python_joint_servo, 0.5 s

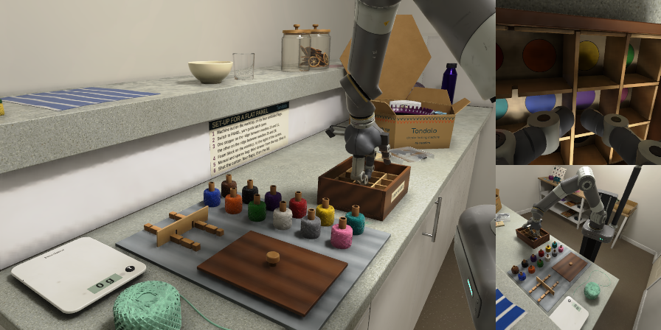R joints 21 36 -40 112 4 31 34, 329 -500 70, -10 -34 -93, -25 -90 36, 5, tips 0 -16 175, 30 95 176, 0 12 178, -30 95 177. Torso joints 804. Base. Camera 284 567 442, 33 -89 -31, -94 -35 -1
arm.servo_j([0.373, 0.620, -0.697, 1.951, 0.073, 0.542, 0.596])
arm.gripper.move(0.005)
arm.move_thumb(0.000, -0.016, 0.175)
arm.move_index(0.030, 0.095, 0.176)
arm.move_middle(0.000, 0.012, 0.178)
arm.move_ring(-0.030, 0.095, 0.177)
torso.move(0.804)
base.move(0.000, 0.000, 0.000)

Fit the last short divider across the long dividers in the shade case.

arm.servo_j([0.244, 0.467, -0.748, 1.956, -0.060, 0.687, 0.529])
arm.gripper.move(0.009)
arm.move_thumb(0.000, -0.017, 0.176)
arm.move_index(0.030, 0.121, 0.160)
arm.move_middle(0.000, 0.015, 0.178)
arm.move_ring(-0.030, 0.122, 0.160)
